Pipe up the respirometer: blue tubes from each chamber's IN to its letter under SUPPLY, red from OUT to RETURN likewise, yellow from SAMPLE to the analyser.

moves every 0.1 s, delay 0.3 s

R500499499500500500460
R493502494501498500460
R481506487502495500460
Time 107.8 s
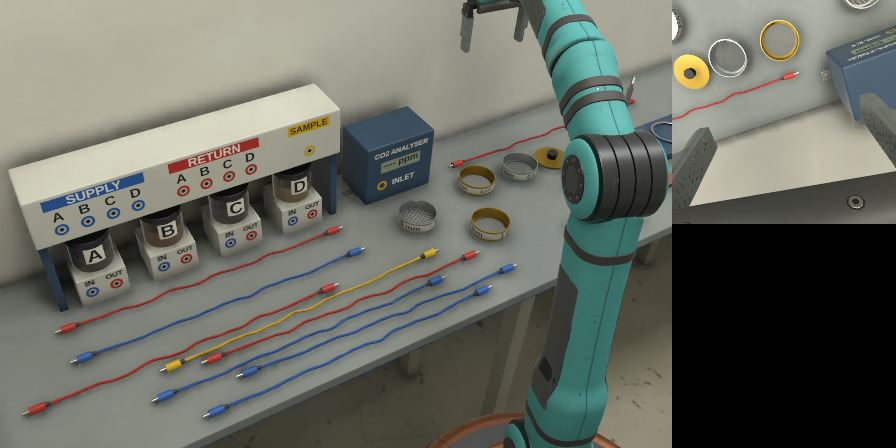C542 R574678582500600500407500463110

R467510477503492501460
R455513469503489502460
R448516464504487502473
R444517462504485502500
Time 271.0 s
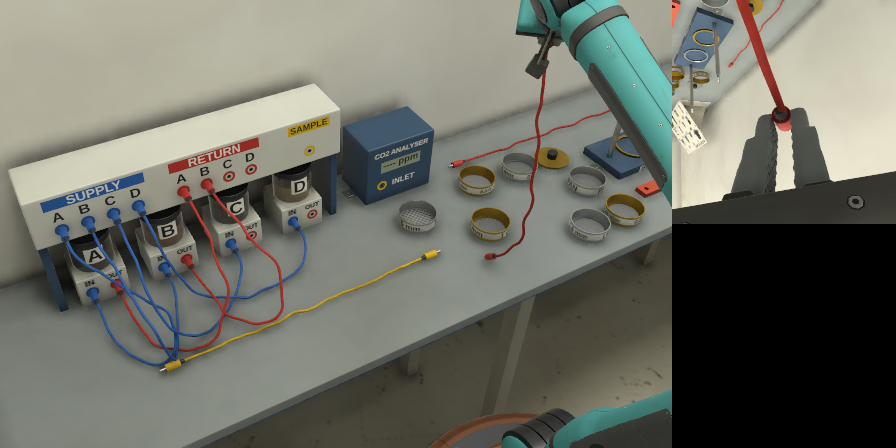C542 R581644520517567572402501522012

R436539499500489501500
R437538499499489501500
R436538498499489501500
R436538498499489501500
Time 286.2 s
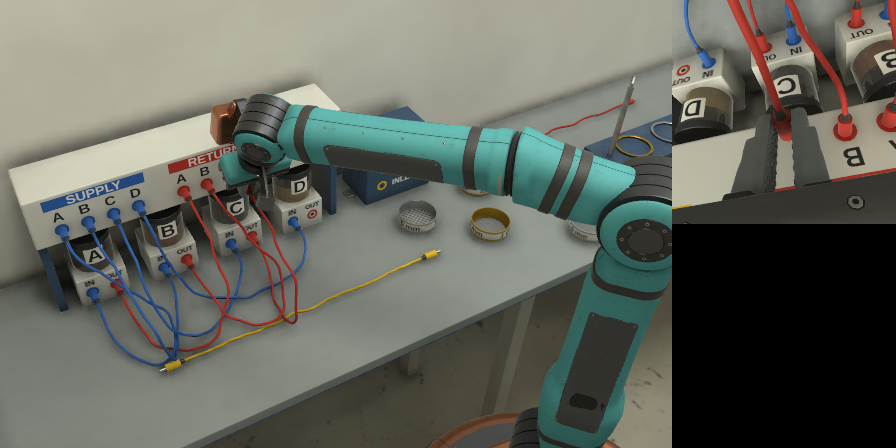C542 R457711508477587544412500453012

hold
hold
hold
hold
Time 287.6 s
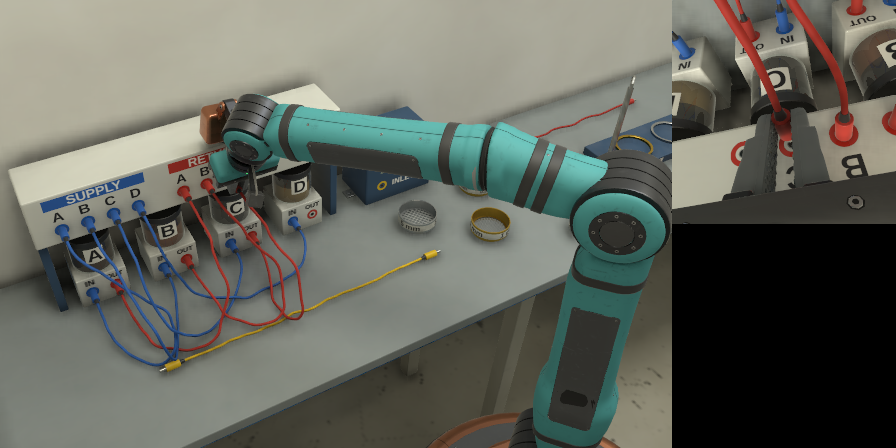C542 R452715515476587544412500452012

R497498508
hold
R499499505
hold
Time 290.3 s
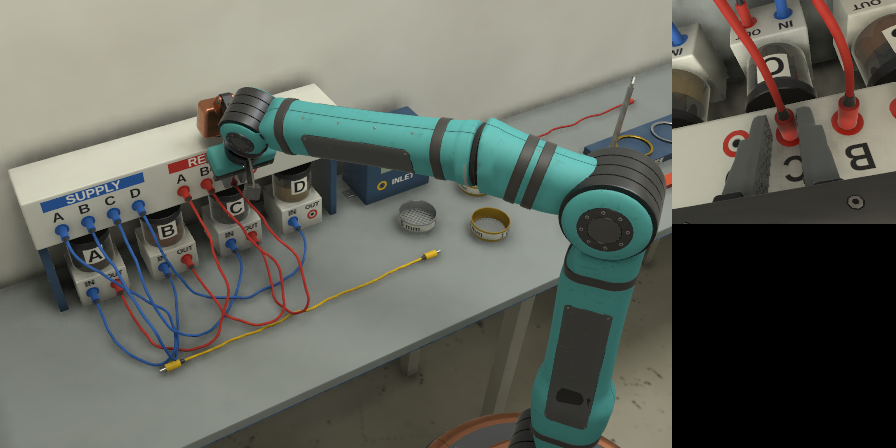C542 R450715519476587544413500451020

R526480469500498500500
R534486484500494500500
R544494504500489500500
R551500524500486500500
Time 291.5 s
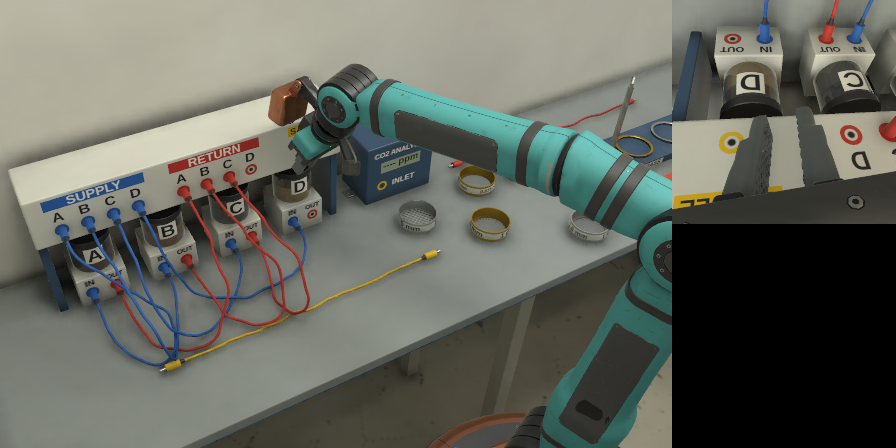C542 R484711526463587533432499426020

R555501542500482499500
R555501542500482499500
R555501542500482499500
R555501542501482500500
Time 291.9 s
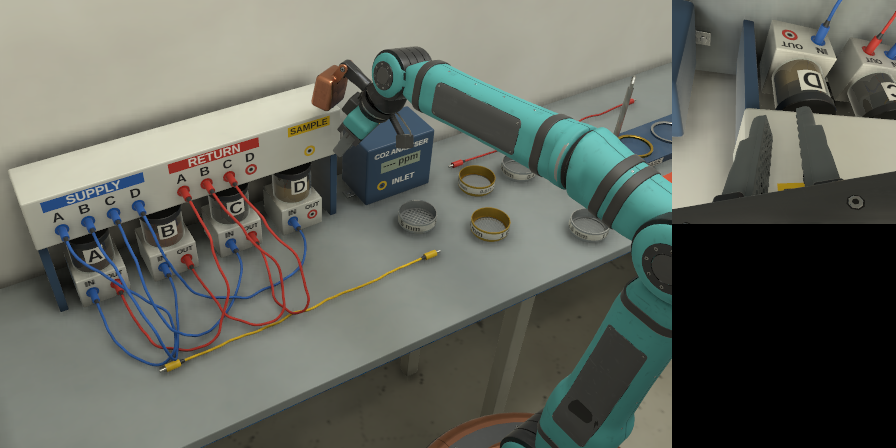C542 R503712541456586525450499414020

R556501542501482500500
R556502542500482500500
R555502543500482499500
R555505543500482499500
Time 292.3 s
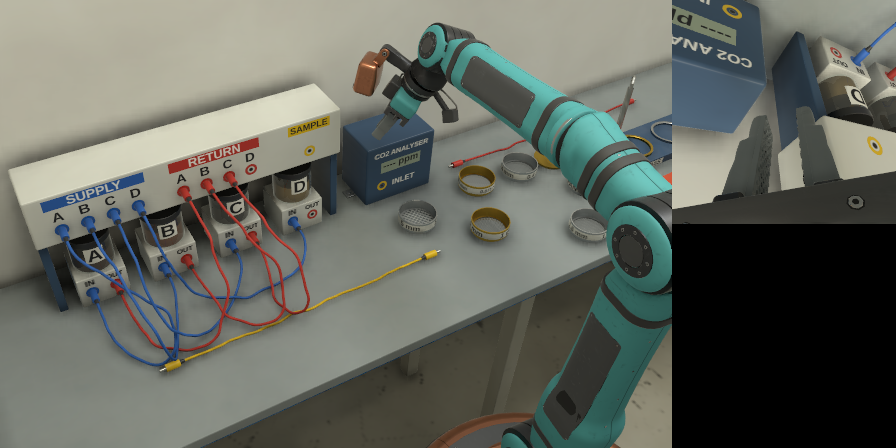C542 R521712556452586515469499405020

R554508542500482499500
R554514540500481499500
R552520539500480499500
R550528538500480499500
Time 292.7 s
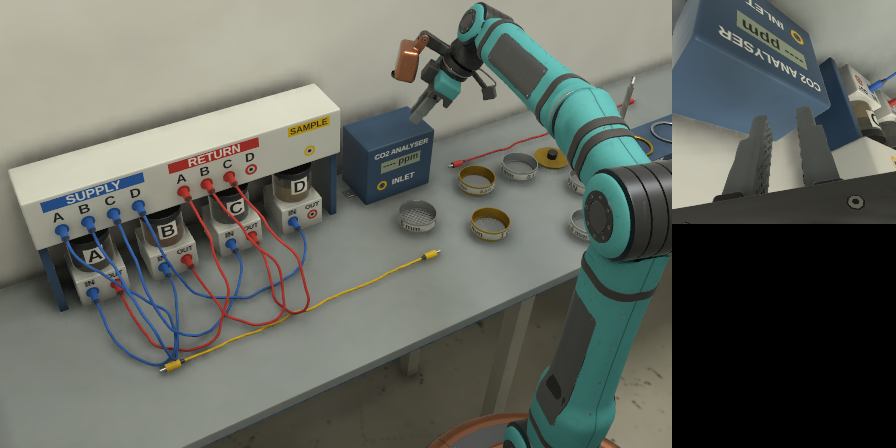C542 R540713571450586505490500401020

R547535536500480499500
R543543532500480499500
R540548529500480499500
R535552526500481500500
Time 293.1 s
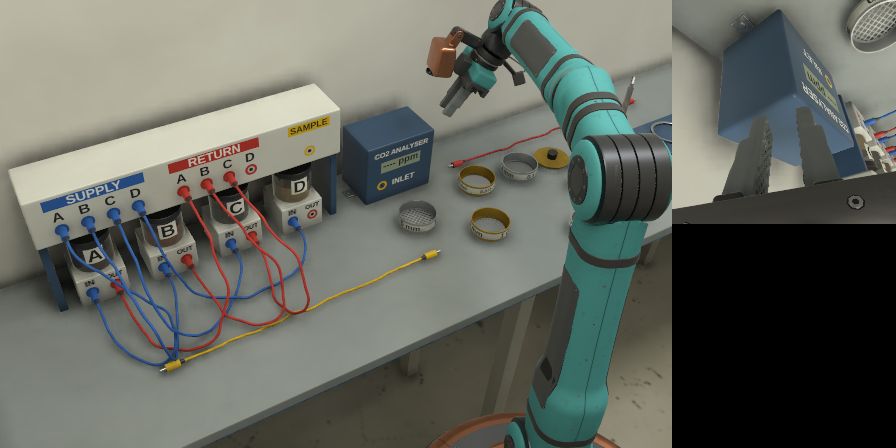C542 R557719585450586494513500401020

R531552523500483500500
R525544518500486499500
R519533513500489499500
R511519507
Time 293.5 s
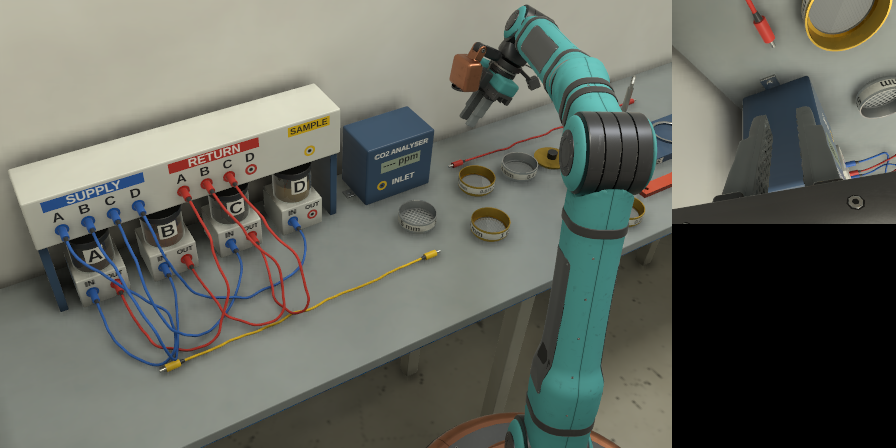C542 R571735596453586482535500406020

hold
hold
hold
hold
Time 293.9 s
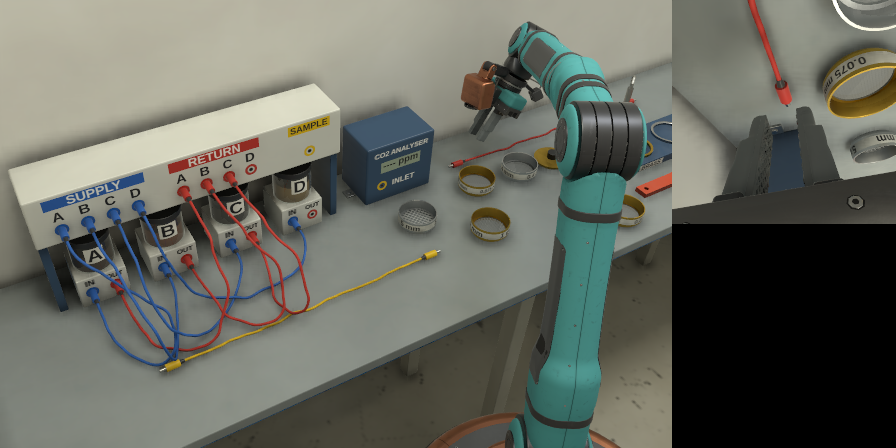C542 R579748602456586476548500412020

hold
R498498499
hold
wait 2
R499499499
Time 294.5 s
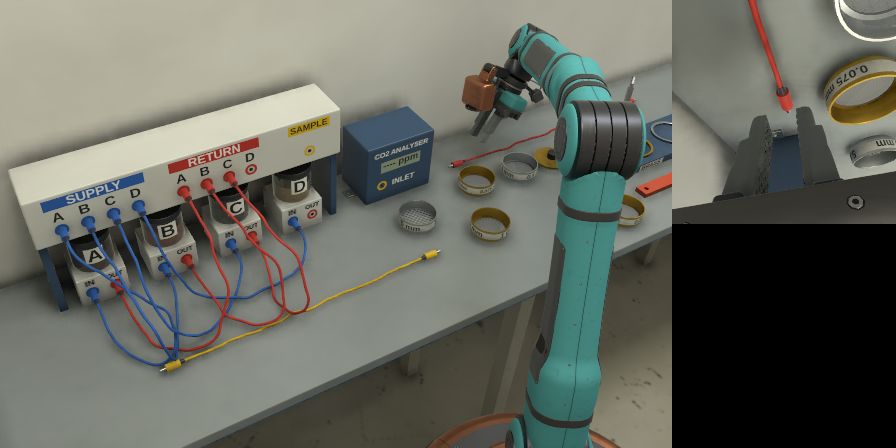C542 R579749602456587475549500413020

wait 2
R490509494
R482519490501499500500
R476526487
R477527487
R482523489
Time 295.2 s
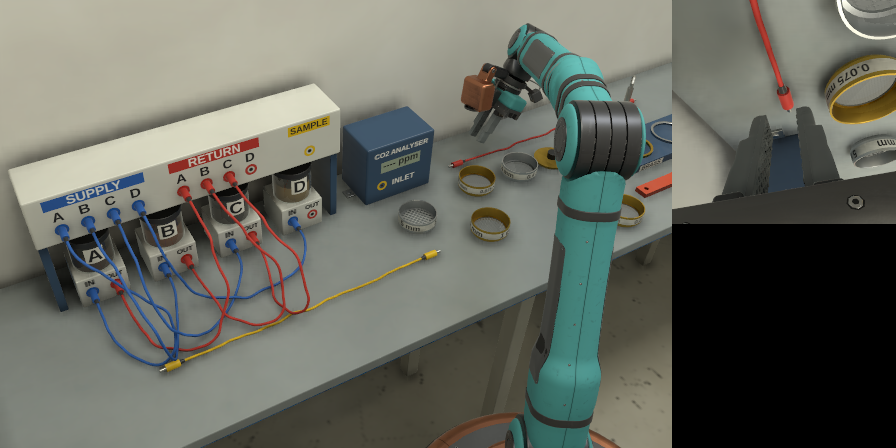C542 R578749602456587476548500413020

R488519492
R492515495
R495512496
hold
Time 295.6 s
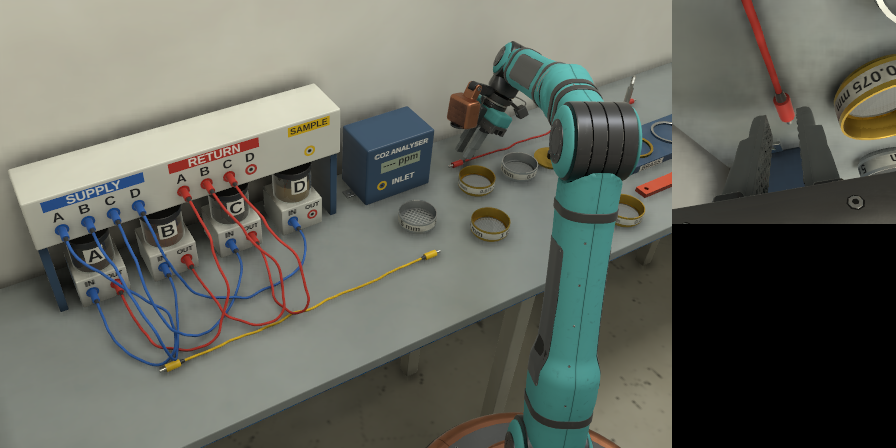C542 R571759598456587476549500413020

R499503498
hold
R499499499500500500480
hold
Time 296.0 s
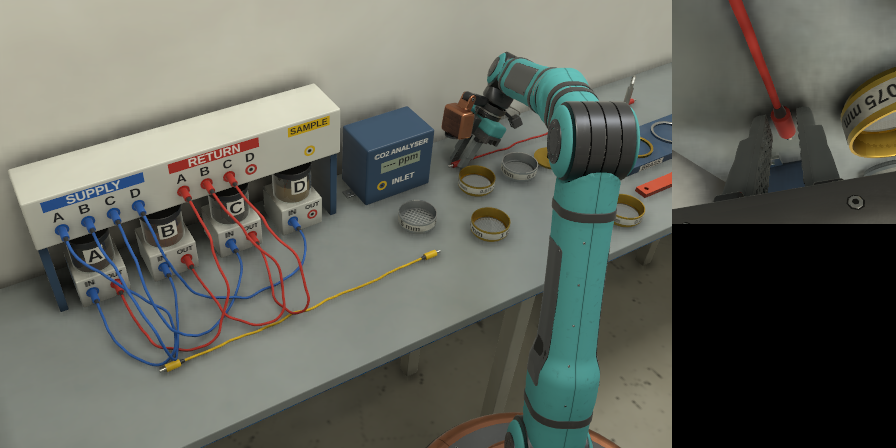C542 R569764597456587476549500413020

hold
hold
hold
hold
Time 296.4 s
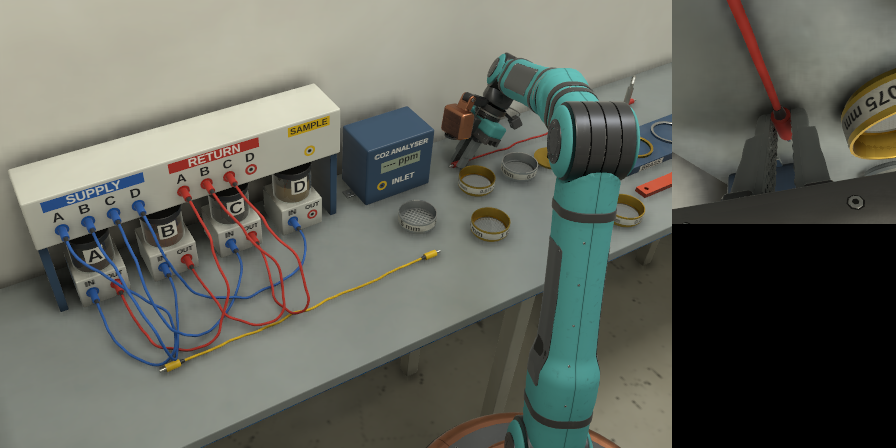C542 R569764597456587476549500413012

R501486500
R502471501
R503454502
R502445501499501501500
R501438502498504503500
R499433502497507505500
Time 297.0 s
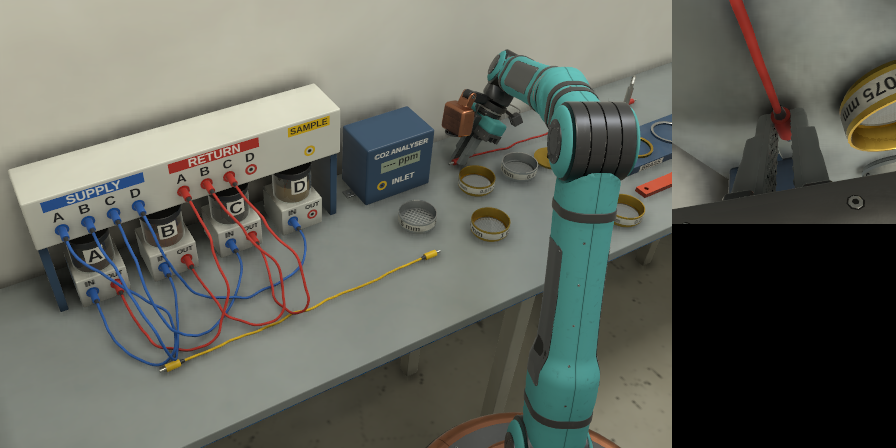C542 R569760597456587476549500413012

R498429502497509507500
R496427502497510508500
R496426502497510508500
R496426502497511509500
